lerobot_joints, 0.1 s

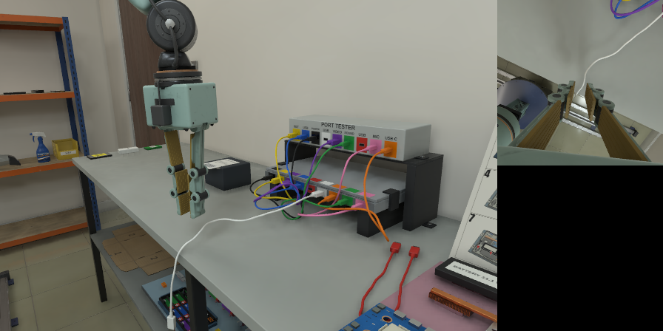R joints 30 26 123 0 30 -49, 553 -307 97, 1 0 -100, 32 -95 1, 25. Torso joints 22. Camera 268 -917 343, 56 79 -25, 81 -59 -4
{"j1.pos": 30.4, "j2.pos": 25.8, "j3.pos": 123.4, "j4.pos": 0.1, "j5.pos": 30.3, "j6.pos": -49.4, "grip.pos": 14, "t1.pos": 22.4}

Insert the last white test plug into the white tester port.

{"j1.pos": 30.4, "j2.pos": 26.0, "j3.pos": 123.8, "j4.pos": -0.2, "j5.pos": 30.1, "j6.pos": -49.1, "grip.pos": 14, "t1.pos": 22.5}
